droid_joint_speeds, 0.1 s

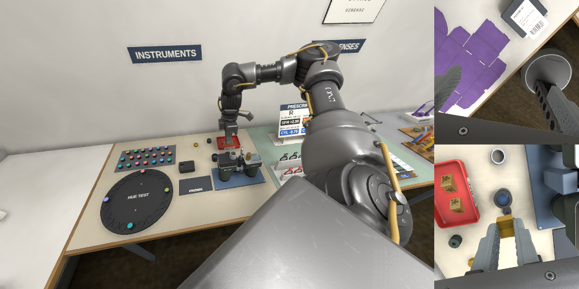R joints 115 55 -121 108 -76 10 -100, 481 -413 1001, 1 0 -100, -87 48 -1, 19. L joints -3 142 2 102 -73 50 112, 372 528 1269, 0 0 -100, 0 -100 0, 110. Torso joints 765. Base. Head -39 44. Camera 115 -52 1465, 56 -45 -70, -63 -78 0

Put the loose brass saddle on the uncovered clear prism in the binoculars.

[0.51, 0.45, -0.11, 0.70, -0.27, 0.07, 0.20, 1.00, -0.02, -0.01, 0.02, 0.02, 0.01, -0.02, 0.04, 0.00, 0.009, 0.000, 0.000, 0.00, 0.00, 0.00]
